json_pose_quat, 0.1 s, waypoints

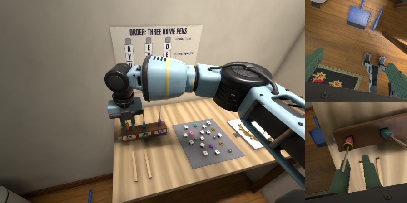R 562 -39 104, -1 0 -100, -8 -100 0, 23. L 489 382 245, 0 0 -100, 0 -100 0, 110. Base. Head -18 36. Camera 222 -27 465, 77 -25 -59, -31 -95 0
{"right": {"position": [0.562, -0.039, 0.104], "rotation": [0.001, 0.999, -0.041, -0.004], "gripper": 0.023}, "left": {"position": [0.489, 0.382, 0.245], "rotation": [0.000, 1.000, 0.000, 0.001], "gripper": 0.110}, "base": [0.000, 0.000, 0.000], "head": [-0.315, 0.630]}

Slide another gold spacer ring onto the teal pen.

{"right": {"position": [0.542, -0.081, 0.106], "rotation": [0.005, 0.999, -0.041, 0.000]}, "left": {"position": [0.489, 0.381, 0.245]}, "head": [-0.310, 0.630]}
